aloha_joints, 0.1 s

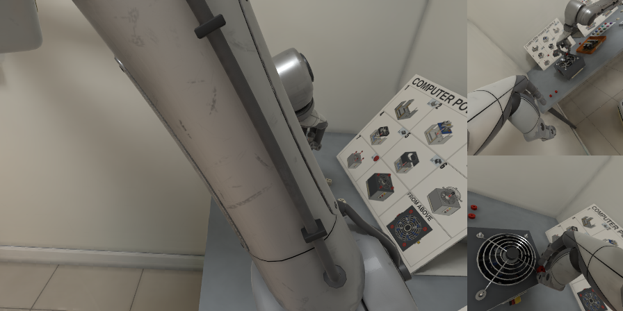R joints 10 33 -40 119 -1 -80 55, 538 -214 112, 4 -2 -100, 100 -7 4, 12, tips 16 35 134, 26 64 135, 6 62 134, -11 47 60. L joints 25 74 -34 135 71 -56 5, 497 255 272, 0 0 -100, -56 83 0, 31, tips 13 -18 134, 16 -84 136, 7 -47 80, -11 -43 71. Torso joints 849. Base. Camera -1 -447 438, 69 52 -50, 63 -77 7
[0.436, 1.285, -0.593, 2.363, 1.238, -0.977, 0.086, 0.30, 0.013, -0.018, 0.134, 0.016, -0.084, 0.136, 0.007, -0.047, 0.080, -0.011, -0.043, 0.071, 0.175, 0.573, -0.694, 2.079, -0.010, -1.392, 0.953, 0.12, 0.016, 0.035, 0.134, 0.026, 0.064, 0.135, 0.006, 0.062, 0.134, -0.011, 0.047, 0.060, 0.849, 0.000, 0.000, 0.000]

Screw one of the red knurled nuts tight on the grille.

[0.437, 1.285, -0.593, 2.361, 1.239, -0.977, 0.084, 0.30, 0.013, -0.018, 0.134, 0.016, -0.084, 0.136, 0.007, -0.047, 0.080, -0.011, -0.044, 0.072, 0.232, 0.806, -0.734, 2.101, 0.380, -1.045, 0.585, 0.19, 0.015, 0.031, 0.134, 0.026, 0.068, 0.135, 0.006, 0.067, 0.134, -0.011, 0.046, 0.061, 0.849, 0.000, 0.000, 0.000]
